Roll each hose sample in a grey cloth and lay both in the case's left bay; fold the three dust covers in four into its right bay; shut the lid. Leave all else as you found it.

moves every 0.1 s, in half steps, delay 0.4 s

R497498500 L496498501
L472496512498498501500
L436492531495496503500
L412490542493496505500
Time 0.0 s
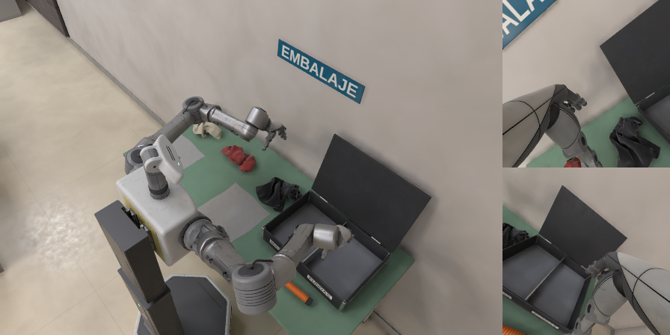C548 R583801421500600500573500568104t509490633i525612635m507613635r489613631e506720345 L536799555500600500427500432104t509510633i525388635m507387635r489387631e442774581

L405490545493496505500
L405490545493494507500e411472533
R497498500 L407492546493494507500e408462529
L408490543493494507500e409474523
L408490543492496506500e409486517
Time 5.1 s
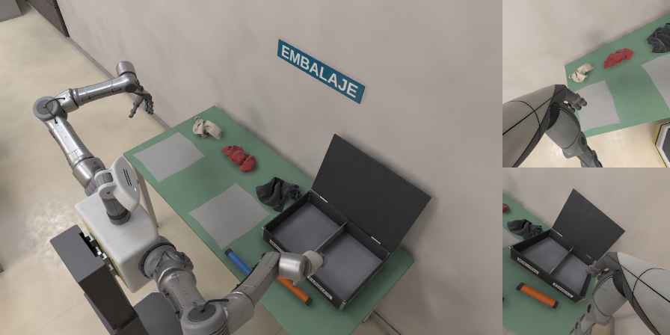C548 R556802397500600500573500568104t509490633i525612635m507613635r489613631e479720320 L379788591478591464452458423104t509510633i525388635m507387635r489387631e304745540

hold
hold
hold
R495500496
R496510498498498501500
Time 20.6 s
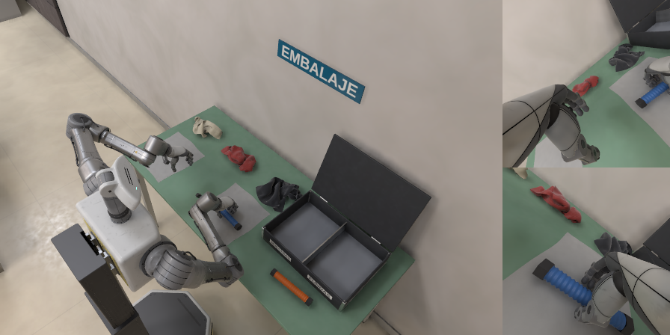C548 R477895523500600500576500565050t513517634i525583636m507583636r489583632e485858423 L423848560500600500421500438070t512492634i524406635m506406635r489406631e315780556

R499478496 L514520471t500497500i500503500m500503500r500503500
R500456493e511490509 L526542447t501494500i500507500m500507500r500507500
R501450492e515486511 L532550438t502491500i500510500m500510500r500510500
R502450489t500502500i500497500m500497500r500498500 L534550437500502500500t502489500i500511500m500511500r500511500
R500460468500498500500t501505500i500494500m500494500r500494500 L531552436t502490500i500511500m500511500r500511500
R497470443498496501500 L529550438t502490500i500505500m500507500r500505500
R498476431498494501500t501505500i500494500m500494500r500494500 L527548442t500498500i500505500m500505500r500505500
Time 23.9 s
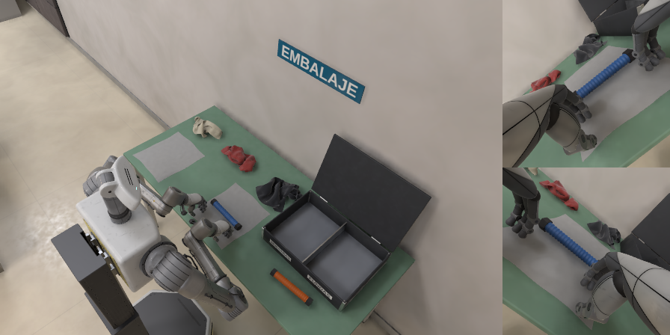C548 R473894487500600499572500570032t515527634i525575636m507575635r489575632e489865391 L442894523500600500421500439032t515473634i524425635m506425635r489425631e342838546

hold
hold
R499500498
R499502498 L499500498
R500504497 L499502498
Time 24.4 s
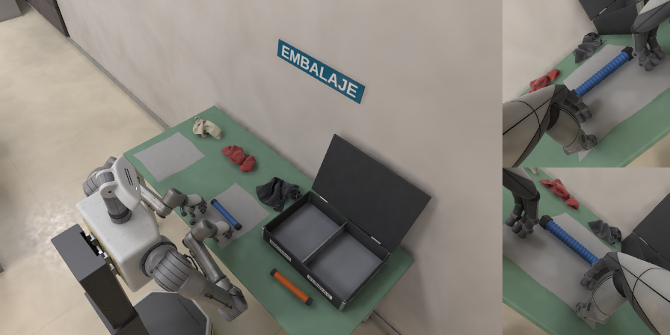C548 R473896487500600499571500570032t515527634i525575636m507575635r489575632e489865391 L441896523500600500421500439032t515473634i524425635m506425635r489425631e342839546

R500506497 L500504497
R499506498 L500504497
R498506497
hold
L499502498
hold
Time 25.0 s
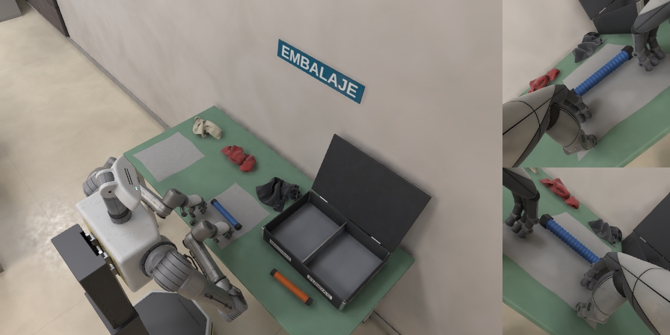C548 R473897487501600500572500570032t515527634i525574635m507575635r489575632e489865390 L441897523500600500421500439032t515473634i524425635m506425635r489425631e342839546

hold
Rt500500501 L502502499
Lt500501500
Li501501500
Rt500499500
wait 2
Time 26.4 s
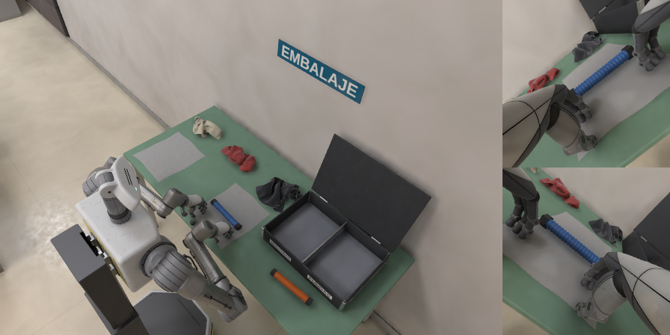C548 R473897487498600499572502570032t515526634i525574635m507575635r489575632e489865390 L442897523499600499421499439032t515474634i525426635m506425635r489425631e342839546

hold
Ri500501501 L499506498
Rt500501500r500498500 Lt500499500i500501500m500501500r500502500
Rt501510498i499497500m500498500r500495500 Lt500495499i500503499m500502499r500506500
Rt502519495i499491498m500495499 Lt500499500i500501500m500502500r500501500
R499506496t502523493i499488496m500493498r500496500 Lt500497500i500502500m500501500r500502500
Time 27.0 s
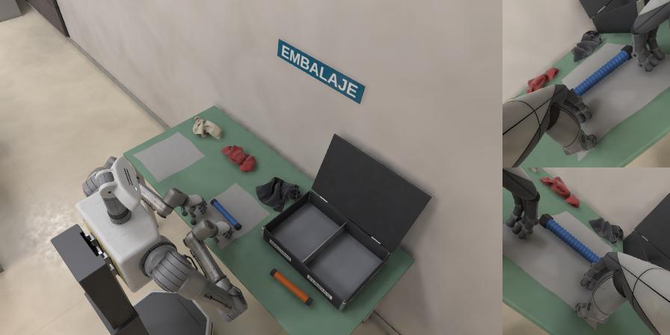C548 R473897487498600499572502570032t515526634i525574635m507575635r489575632e489865391 L442897523499600499421498439031t515473634i524426636m506425636r489425631e342839546

Rt502521493i499487496m500493498r500497500 Lt500491498i500505499m500503499r500503500
Rt500512496r500497500 Lt502479494i499512497m500506498r500505500
R499502498t497484506i501507503m500502502r500500499 Lt502474491i499515496m500508498
Rt497485506r500499500 L498502497t501480492m500507498r500503500
R499498498t498493503i501503502m500502502r500497500 L499498498500500500500t497515505i501493503m500497502r500498500
Rt500509497i500498500m500498500r500496500 Lt497513505i500495502m500497502r500499500
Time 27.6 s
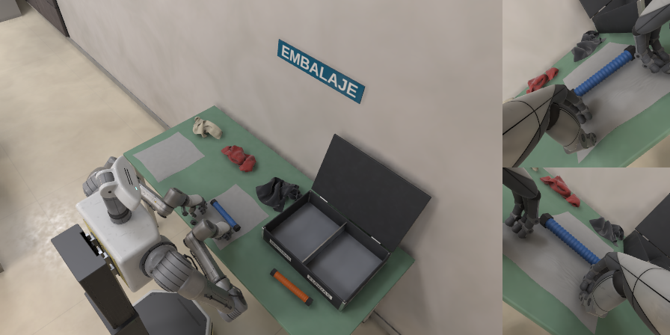C548 R473898487498600498571503570000t519550628i524562632m507567633r489569632e489865390 L442897523499600499421498439020t516466633i524431634m506428635r489430631e342839546

Rt501511497i500496500 Lt498502502i500501500m500500501r500503500
Rt500509497i500496499r500498500 Lt501482493i499509497m500506498r500505500
Rt499504499m500498500r500498500 Lt502478491i499511496m500506498r500505500
Rt497486504i501506502m500502502r500501500 Lt498511503i501493502m500498501r500501500
Rt497484504i501509503m500504502r500505500 Lt497517505i501491503m500494503r500494500
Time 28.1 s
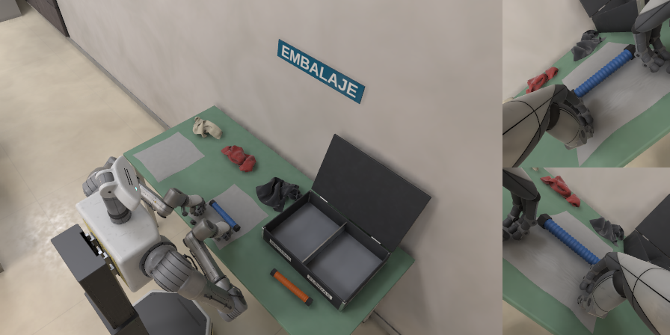C548 R473897487498600498571503570005t518544631i524563633m507566634r489565631e489865391 L442897523498600498421498439011t517462633i524436634m506432634r489432631e342839546

Ri501510503m500505502 Li501490503r500494500
Ri501510502m500505502 Li501491502m500496501
R502504499i501509502m500504502 Li501492502
Ri501508502
hold
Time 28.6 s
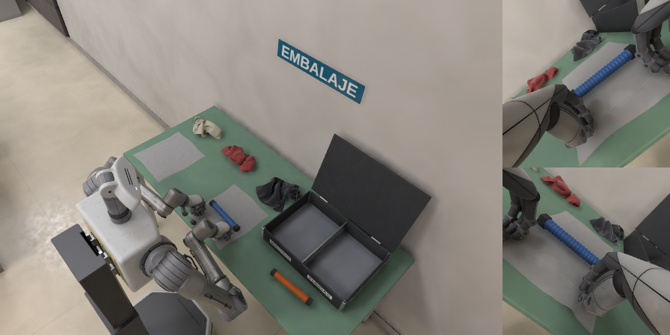C548 R473897487498600498571503570013t516536634i524564634m507566634r489567631e489865391 L442897523498600498421498439012t516463633i525436634m506434635r489434631e342839546

hold
hold
Rm499502501 Lm500501500
hold
hold
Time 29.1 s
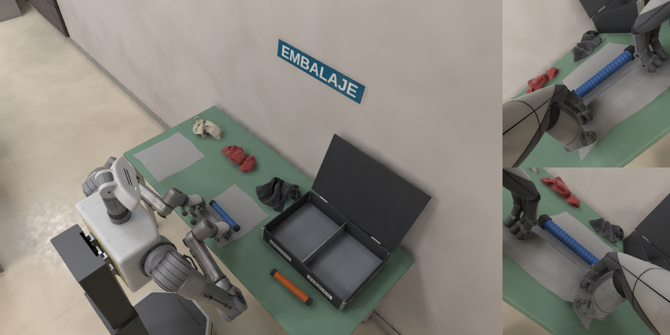C548 R473897487498600498571503570021t516532634i525570636m506570636r489569631e489865391 L442897523499600499421498439020t516467634i525431636m506432635r489431631e342839546

R500504497
Ri501503501m500501500r500499500 Lt500499500i500498500r500501500
Rt501503500i500496500m500495500r500496500 Lt501496500i500504500m500504500r500505500
Rt501504501i500494500r500495500 Lt501495500i500505500m500505500
Ri500494500m500494500r500495500 L499504498r500505500
Rt501504500i500494500m500494500r500495500 Lt501496500i500506500m500505500r500506500
Rt501506500i500495500m500495500r500495500 Lt501496500i500505500m500505500
Rt501506500i500495500m500495500r500495500 Li500505500m500505500r500506500
R500506497t501505500i500495500m500495500r500494500 Lt501496500i500505500m500505500r500506500
Rt501506500i500495500m500495500r500494500 Lt501496500i500505500m500505500r500506500
Rt501506500i500495500m500495500r500494500 Lt501495500i500506500m500505500r500506500
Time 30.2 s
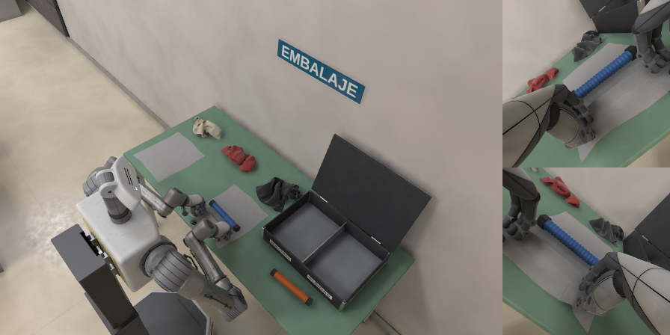C548 R473897487498600498572503570009t516537635i525561635m506562636r489562632e489865391 L442897523499600499421498439008t517462634i525438635m506438635r489438632e342839546

R499504498t501504499i500495499m500495500r500495500 Lt501494500i500507499m500505500
Rt501505498i500497499 Lt501493499m500505499
Rt502517494i498492497m500495497 Lt501494498i499503499m500502499
Rt504528489i497488495m500494496 L499504498t502482494i497508497m500506497
Rt504535485i496485493m500492495 Lt503472489i496513494m499508496
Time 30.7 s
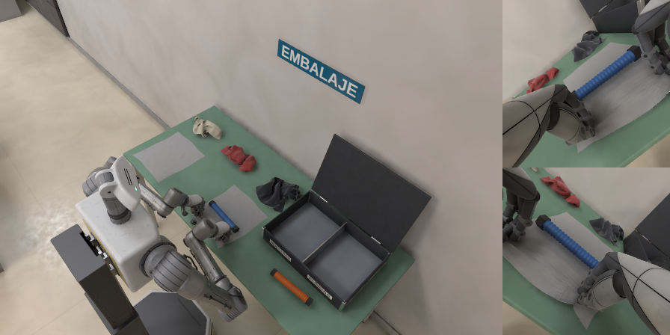C548 R473897487498600498571503570000t517542636i525555636m506556636r489554632e489865391 L442897523499600499421498439000t517459635i525444636m506444636r489447632e342839546

R500504497t504533486 Lt504468486i495516492m499510495
Rt504531486 Lt504470486m499508496
Rt504531486 Lt503473487
Rt504532486 Lt503475487
R500506497t504532486 L500504497t503475488i492516493
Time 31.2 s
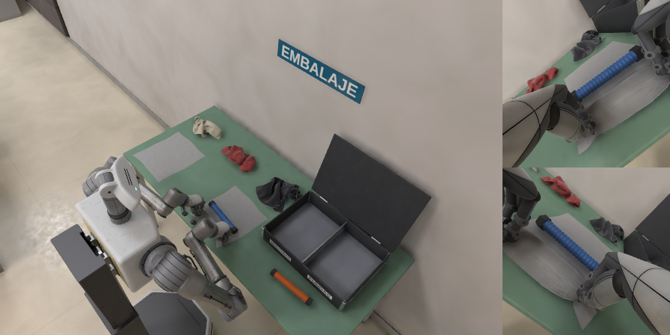C548 R473897487498600498571503570000t517544635i524550634m507555635r489551632e489865391 L442897523498600498421498439000t518454634i526447636m506449634r489448632e342839546

Rt504532486 Lt503476488
R500504497t504532485 L499504498t503476488
Rt504532485 Lt503475488i494520491
R500506497t504532485 Lt503475488
Rt504532485 Lt503475488
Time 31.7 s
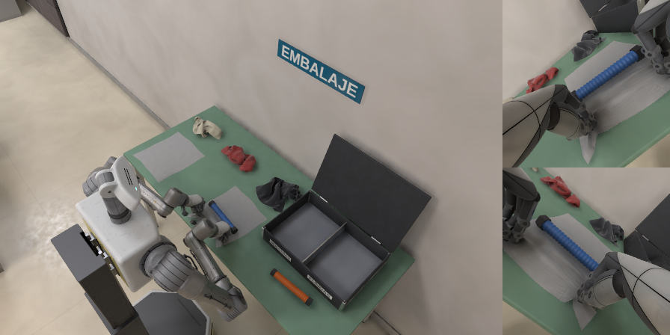C548 R473897487498600498571503570000t517544635i524551634m507554635r489551632e489865391 L442897522499600498421498439000t519450633i527445636m506454632r489448632e342839546

Rt504532485 Lt503476488
R500504497t504532485 L498502497t502476488i493518492
Rt504532485 Lt502476488
Rt504532485 Lt502476488
Rt504532485 Lt503476488i494520491
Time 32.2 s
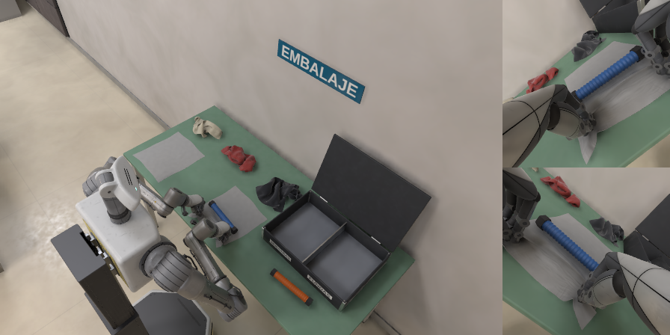C548 R473897487498600498571503570000t517544635i524551634m507554635r489551632e489865391 L442897523499600499421498439000t519449633i528446636m506455632r489448632e342839546

Rt504532485 Lt503476488
Rt504532485 L500502500t503476488
R502500499t504532485 L500498500t503476488
R502494499t504532485 L501492502t503476488
R503488500t504532485 L504486502t502476488
R503482500t504532485 L503482500t502476488
R503482500t504532485i497485493 L503482500t502476488
R503484500t504532485 L503482500t502476488
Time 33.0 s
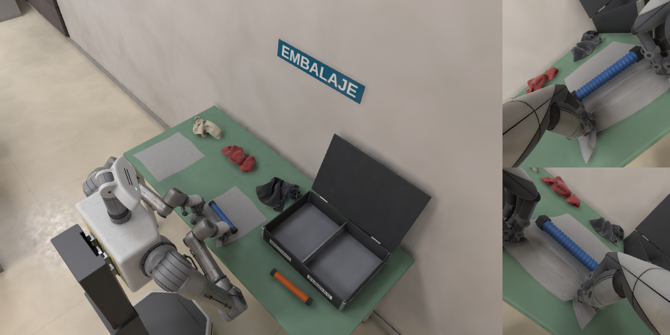C548 R473897487498600498571503570000t517544635i524551635m507554635r489551632e489865391 L442897523498600498421498439000t519449633i526444636m506455632r489448632e342839546

R504484502t504532485 L504482502t502476488
R502484503t504531486 L504484502t499505501i499502499m501491503r500496500
R501488502t504531486 L502490499i499501499
Rt504530486 Lt499505501i499501499
Rt504530486 Lt500501500i499504499
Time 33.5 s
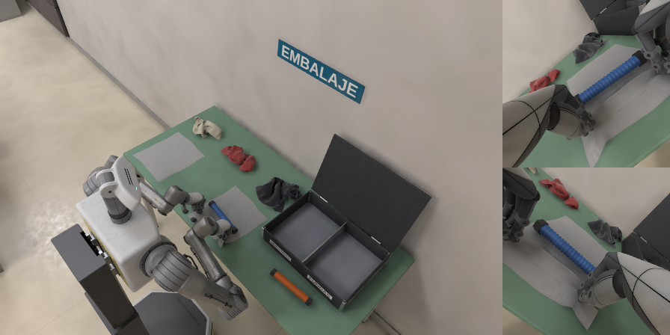C548 R474893488498600498572503570000t518545635i524553635m507554635r489551632e490864393 L443892523498600498421498439000t519449633i526444636m506455632r489448632e344837548

R498498497t503529486 L499498498i499504499m500495503
Rt503529486 Lt500501500m500495503
Rt503529486 Lt500502500
Rt503529486
Rt503529486 L500498497
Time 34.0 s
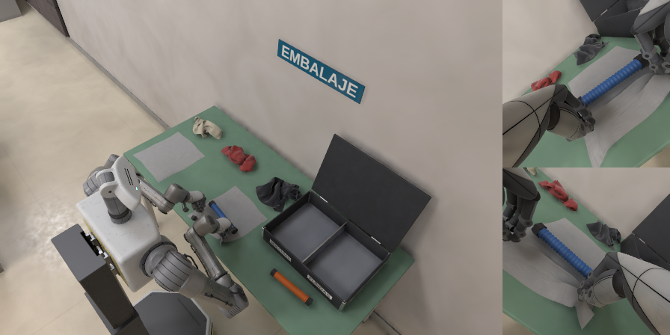C548 R474891489498600498572503570000t518547635i525554636m507555636r489551632e490864393 L443891524498600498421498439000t519450633i527442637m506451632r489445632e344837548

Rt503529486 Lt500501500m500495503
Rt503529486 Lt500501500i499503499
Rt503529486 L499500496t499507501i500498500m500490504r500496500
Rt503529486 L501502494t497519502i501486502m500485503r500487500
Rt503529486 L501502494t495529501i500477501m500474503r500482500
Rt503529486 L501500494t496525500i501478500m500476501r500479500
Rt503529486 L500502493500500503500t498514499i499487498m500483500
Rt503529486 L500502493i499495498r500492500
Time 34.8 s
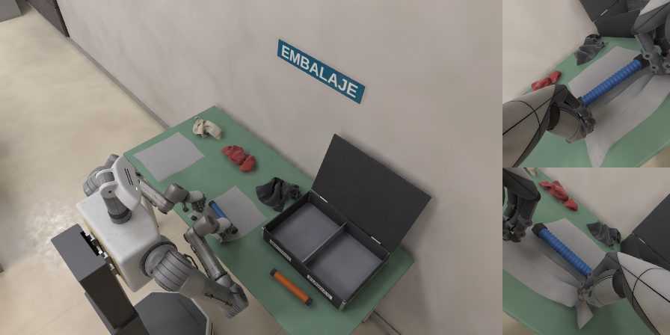C548 R474891489498600498572503570000t518547635i525554636m507555636r489551632e490864393 L443891524498600498421498439000t518453633i527441637m506446634r489443632e344837548

Rt503529486 Lt500501500i498499499
Rt503529486
Rt503529486 L500504497t500499501
Rt503529486 L499508496i500501500
Rt503529486 L499512496m501500499
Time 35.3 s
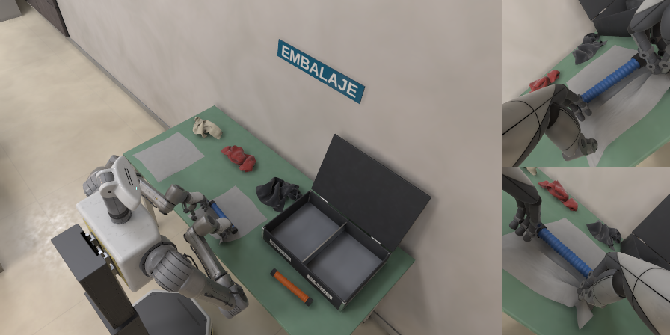C548 R474891489498600498572503570000t518547635i525554636m507555636r489551632e490864393 L443892523497600498421497439045t514480633i526418636m506419636r489420632e345838548

Rt503529486 L499512496t500499500
Rt503529486 L499512496
Rt503529486 L498512497
Rt503529486
Rt503529486
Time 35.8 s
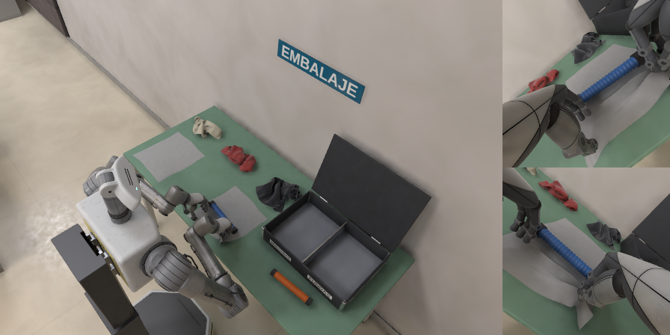C548 R474891489498600498572503570000t518547635i525554636m507555636r489551632e490864393 L443894522497600498421496439044t514480634i525419636m506419635r489419632e345839547

Rt503529486
Rt503529486
Rt503529486 L500500497
Rt503529486
Rt503529486 L499500498
Rt503529486 L499502498
Rt503529486
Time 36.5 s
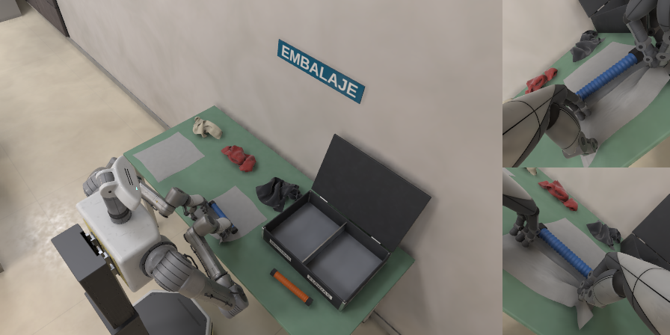C548 R474891489498600498572503570000t518547635i525554636m507555636r489551632e490864393 L443896522497600498421496439044t514479634i525419636m507419635r489419632e344840546

Rt503529486
Rt503529486 L500502497i499500499
Rt503529486
Rt503529486 L499504498t500499500i500502499r500502500
Rt503529486 L499502498t501496500i500504500m500504500r500505500
Rt503529486 Lr500506500
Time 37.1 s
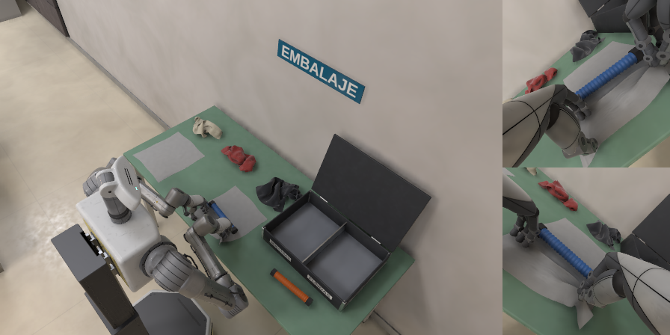C548 R474891489498600498572503570000t518547635i525554636m507555636r489551632e490864393 L443897522497600498421497439044t514479634i525419636m507419635r489419632e344840546

Rt503529486 Lt501496500m500504500r500506500
Rt503529486 Lt501496500i500503500m500504500r500506500
Rt503529486 Li500503500m500504500r500506500
Rt503529486 Lt501497500i500503500m500504500r500506500
Rt503529486 Lt501497500i500503500m500504500r500506500
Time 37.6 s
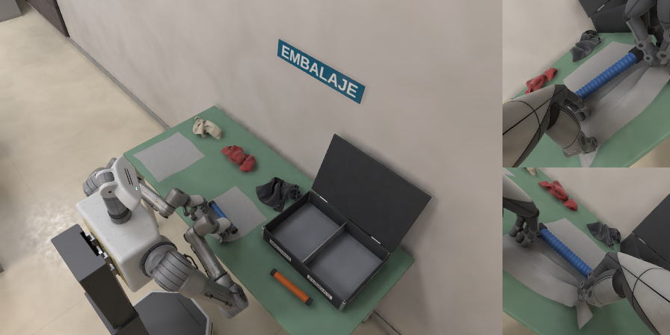C548 R474891489498600498572503570000t518547635i525554636m507555636r489551632e490864393 L443897522498600498421497439037t514476634i525422635m507422635r489424632e344840545

Rt503529486 Lt501496500i500503500m500504500r500506500
Rt503529486 Lm500504500r500506500
Rt503529486 Lt501496500i500503500m500504500r500506500
Rt503529486 Lm500504500r500506499
Rt503529486 Lt501496500i500503500m500504500r500506499
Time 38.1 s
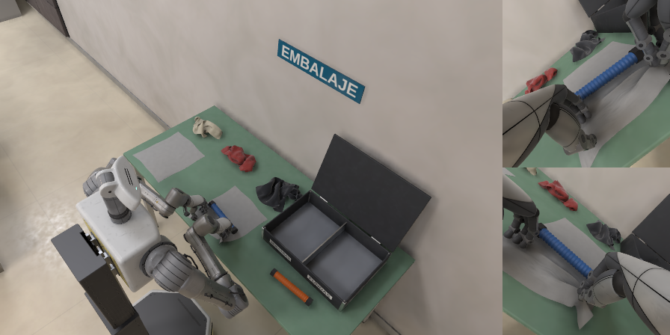C548 R474891489498600498572503570000t518547635i525554636m507555636r489551632e490864393 L443897522497600498421497439028t515471634i525426635m507428635r489434632e344840545

Rt503529486 Lm500504500r500506500
Rt503529486 Lt501496500i500502500m500504500
Rt503529486 Li500502501m500504501r500505500
Rt503529486 L498502497t501496500i500502501m500504500
Rt503529486 Li500503500m500505500
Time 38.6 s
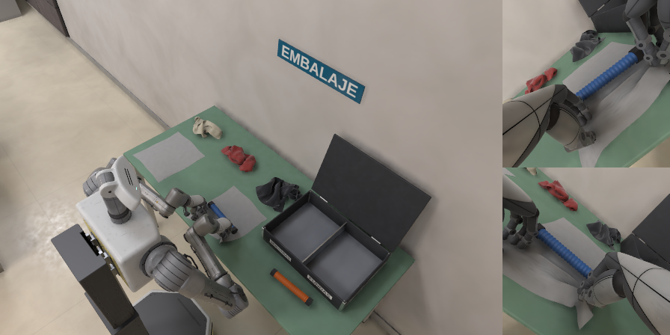C548 R474891489498600498572503570000t518547635i525554636m507555636r489551632e490864393 L443897522497600498421497439018t516466634i525430635m507434635r489443631e344840545

Rt503529486 Lt501496500i500505500m500505500
Rt503529486 Lm500505500
Rt503529486 Lt501497500i500503500m500505500
Rt503529486 Lt501497500i500504500m500505500
Rt503529486 L499504498t501496500i500504500m500505500
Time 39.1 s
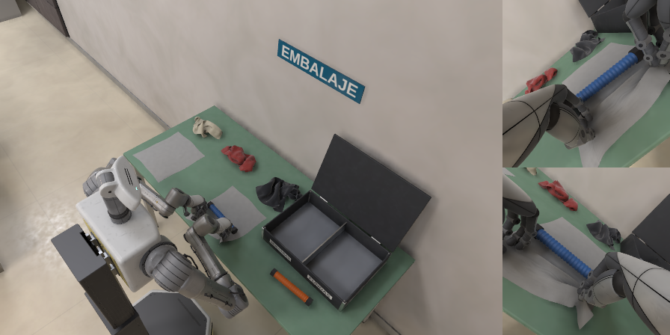C548 R474891489498600498572503570000t518547635i525554636m507555636r489551632e490864393 L443897522498600498421497439008t517461634i525434635m507440635r489448631e344840545

Rt503529486
Rt503529486 Lt501496500i500504500
Rt503529486 Lt501496500i500504500
Rt503529486 Lt501495500i500504500
Rt503529486 Lt501494500i500505500
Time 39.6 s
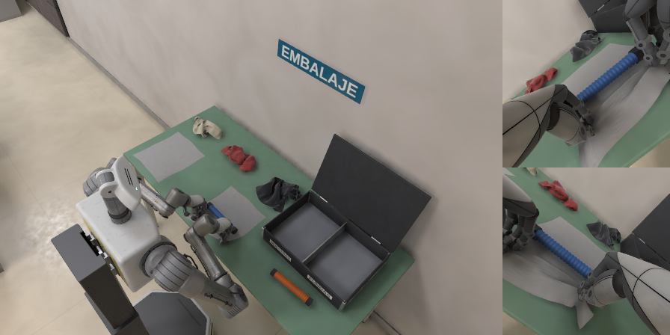C548 R474891489498600498572503570000t518547635i525554636m507555636r489551632e490864393 L443897522497600498421497439000t517458634i525440635m507448635r489449631e344840545

Rt503529486 Li500505500
Rt503529486 L499504498t501494499m500502499
Rt503529486 L499502498t502483494i498508497m499505498
Rt503529486 Lt503473488i496513494m499508496
Rt503529486 Lt504468485i495516493m499510495
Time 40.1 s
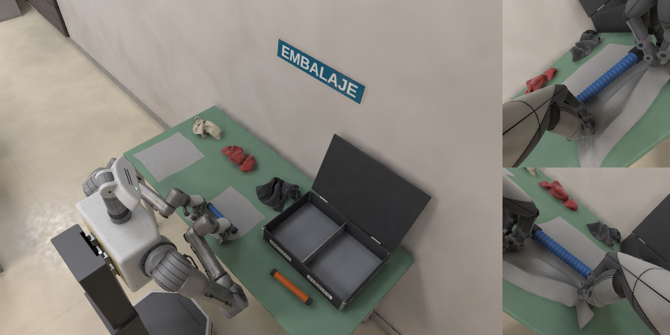C548 R474891488498600498572503570000t518547635i525554636m507555636r489551632e490864393 L443897522497600498421497439000t517455636i525444636m507448636r489449631e344840546

Rt503529486 Lt504470485i496517492
Rt503529486 L498504497t504470486
Rt503529486 Lt504469485
Rt503529486 Lt504468485
Rt503529486 Lt504468485
